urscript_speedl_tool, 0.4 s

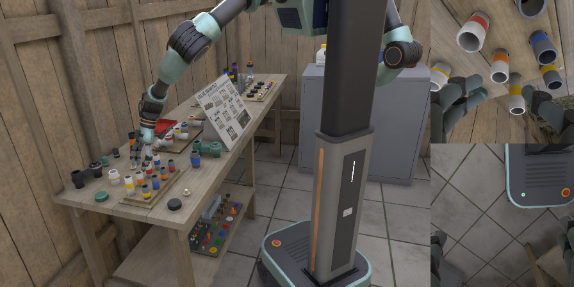R 560 701 1351, 0 100 0, -91 0 -41, 126, tips 0 -75 146, 12 74 147, -12 74 147. L -331 558 1022, -31 92 -25, 62 0 -78, 44, tips 0 31 146, 12 -30 147, -12 -30 147. Base. Camera 1451, -3 43 90, 100 8 0

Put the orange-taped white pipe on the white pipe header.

speedl(in_tool([0.001, 0.000, 0.000, 0.00, 0.00, 0.00]), a=5) # right
rq_move(0) # right
set_thumb([0.000, 0.000, 0.000]) # right
set_index([0.000, 0.000, 0.000]) # right
set_middle([0.000, 0.000, 0.000]) # right
speedl(in_tool([0.001, 0.003, 0.014, 0.01, -0.01, 0.01]), a=5) # left
rq_move(165) # left
set_thumb([0.000, 0.000, 0.000]) # left
set_index([0.000, 0.000, 0.000]) # left
set_middle([0.000, 0.000, 0.000]) # left
set_base([0.000, 0.000, 0.000])
